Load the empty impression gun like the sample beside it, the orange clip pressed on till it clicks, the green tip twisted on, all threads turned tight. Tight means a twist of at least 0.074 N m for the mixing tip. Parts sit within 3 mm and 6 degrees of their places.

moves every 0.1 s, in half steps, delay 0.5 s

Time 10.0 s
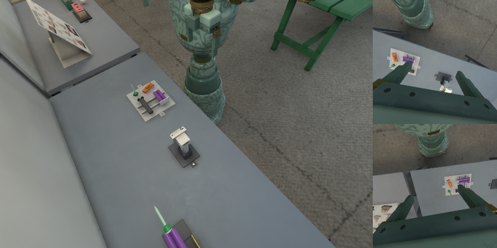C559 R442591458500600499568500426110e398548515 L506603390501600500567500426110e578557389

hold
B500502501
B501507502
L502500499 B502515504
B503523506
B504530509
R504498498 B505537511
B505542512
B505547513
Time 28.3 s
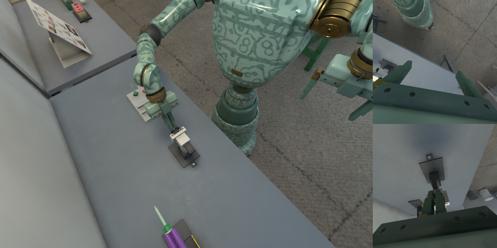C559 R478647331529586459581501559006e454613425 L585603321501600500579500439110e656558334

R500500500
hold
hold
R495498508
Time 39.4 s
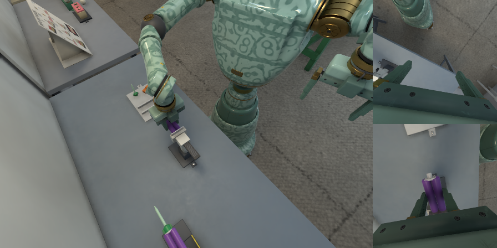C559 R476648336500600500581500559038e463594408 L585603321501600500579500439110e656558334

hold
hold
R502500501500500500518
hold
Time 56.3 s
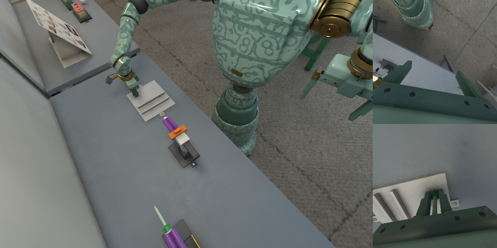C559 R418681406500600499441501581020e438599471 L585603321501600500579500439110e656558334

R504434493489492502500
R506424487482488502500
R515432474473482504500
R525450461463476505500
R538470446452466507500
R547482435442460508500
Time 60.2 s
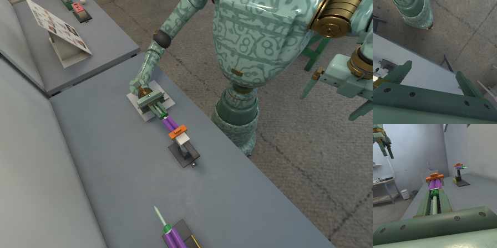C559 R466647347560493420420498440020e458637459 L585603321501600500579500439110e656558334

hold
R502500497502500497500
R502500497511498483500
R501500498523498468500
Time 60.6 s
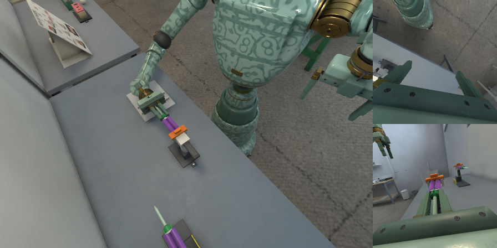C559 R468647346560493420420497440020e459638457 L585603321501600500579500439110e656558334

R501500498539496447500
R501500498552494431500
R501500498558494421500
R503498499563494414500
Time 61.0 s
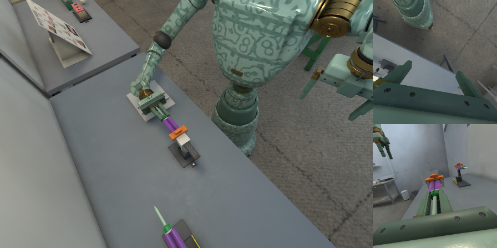C559 R468647345560493420420503440020e459638457 L585603321501600500579500439110e656558334

R502498501563494414500
R500498500560492415500e482478498
R500498500557494420500
R500496500550494430500
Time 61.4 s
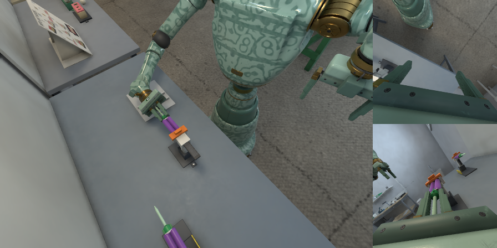C559 R468647345559493420436556448020e457636457 L585603321501600500579500439110e656558334

R500496500540496442500
R499496502531496456500
R501496503522496466500
R501498503516498475500
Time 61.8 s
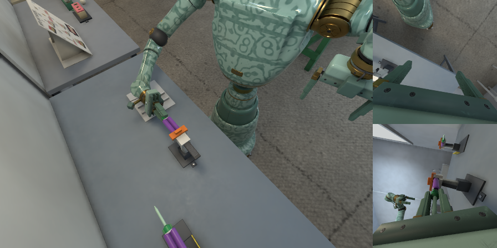C559 R468647345558493419492599486020e454632457 L585604321501600500579500439110e656558334

R502498501
R502498501502500494500
hold
hold
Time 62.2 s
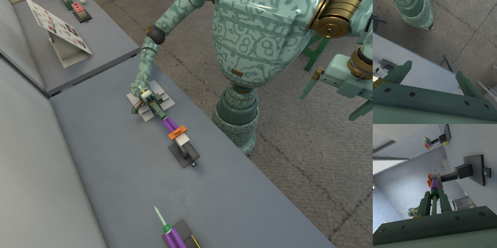C559 R467647345558493419519598505021e452630457 L585603321501600500579500439110e656558334

R500498500500498500528
hold
R502498501
hold
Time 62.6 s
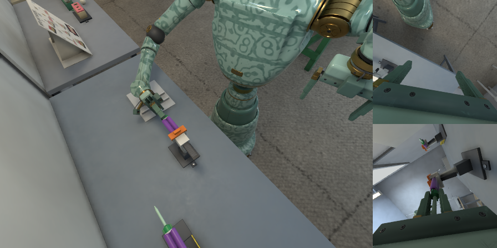C559 R468647345558493419525596509020e452630457 L585603321501600500579500439110e656558334

R495500508
R484500521
R472502539
R459504559
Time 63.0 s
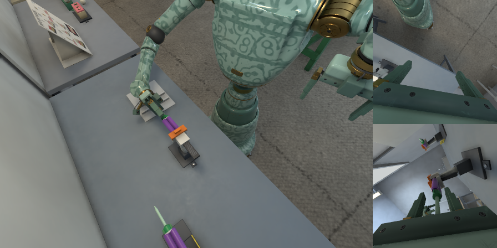C559 R468647345559493419524597509048e452629457 L585603321501600500579500439110e656558334

R451506571
R446504575
R450496570
R456480560498500499500
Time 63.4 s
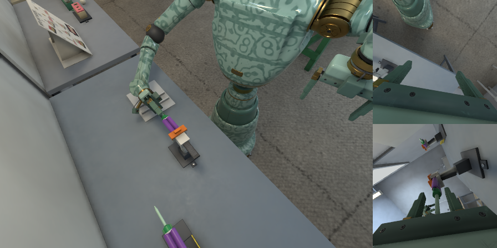C559 R465647349559493419525596509048e451629460 L585604321501600500579500439110e656558334

R468474546
R478474534
R487482520
hold
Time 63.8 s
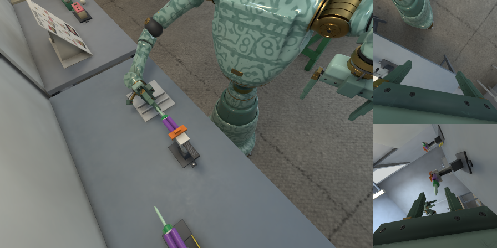C559 R453647365559493419524597509048e448625470 L585603321501600500579500439110e656558334

R499498502
hold
hold
hold
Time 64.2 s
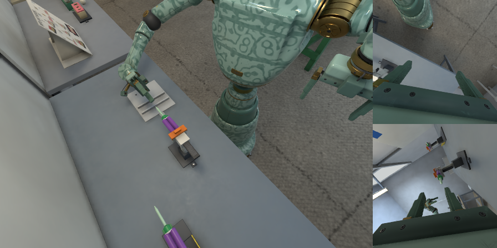C559 R449643371558492419525596509048e447621476 L585603321501600500579500439110e656558334

hold
hold
hold
hold
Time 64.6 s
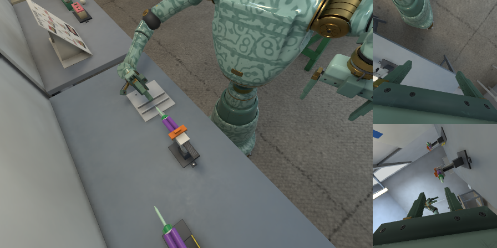C559 R449643371559492419525596509048e447621476 L585603321501600500579500439110e656558334

hold
hold
hold
hold
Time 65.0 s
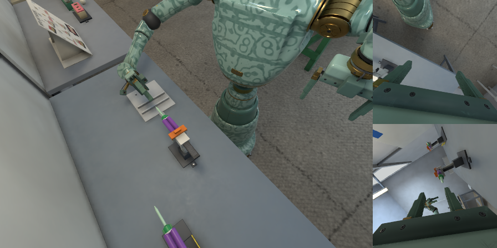C559 R449643371559492419525596509048e447621476 L585603321501600500579500439110e656558334

done
